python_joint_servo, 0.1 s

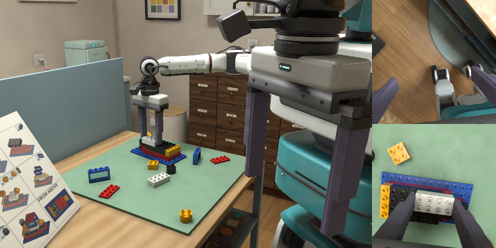R joints 107 111 -108 95 -96 89 -42, 248 -632 913, 0 0 -100, 45 -89 0, 62. L joints 125 43 -92 116 123 -98 75, 338 158 1144, 0 0 -100, 0 -100 0, 128. Torso joints 388. Base. Camera 599 431 1354, -39 -86 -33, -91 42 0
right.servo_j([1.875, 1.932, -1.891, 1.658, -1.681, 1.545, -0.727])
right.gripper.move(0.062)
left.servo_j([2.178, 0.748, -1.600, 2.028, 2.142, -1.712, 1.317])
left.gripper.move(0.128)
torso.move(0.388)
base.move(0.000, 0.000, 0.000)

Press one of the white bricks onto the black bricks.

right.servo_j([1.868, 1.938, -1.883, 1.669, -1.682, 1.545, -0.721])
right.gripper.move(0.074)
left.servo_j([2.180, 0.746, -1.598, 2.023, 2.145, -1.715, 1.316])
torso.move(0.387)
